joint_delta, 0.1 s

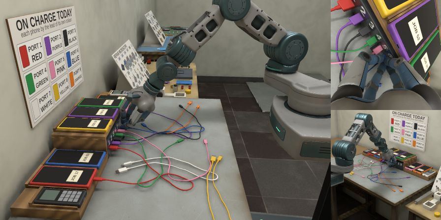R joints 66 -84 49 93 11 4 88, 686 -31 54, 58 -1 -82, 23 -96 17, 11, tips 0 -20 158, 6 0 159, 0 10 160, -8 0 159. Torso joints 594. Base. Camera 432 862 530, 11 -90 -42, -99 -12 0

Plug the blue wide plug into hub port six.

R495505506490503494502489t500527484i460500467m500458466r539500468 B500500500
